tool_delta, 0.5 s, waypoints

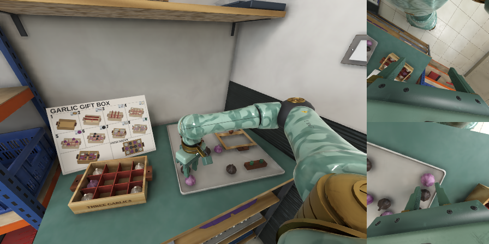R 29 453 368, 0 100 0, -71 0 -71, 36. L -260 117 -22, 0 100 0, -76 0 -65, 110. Base. Head -40 32. Camera 534, 0 53 85, 100 0 0

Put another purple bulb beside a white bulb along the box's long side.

R500500514500500499488 L500499501500500500500 B500500500
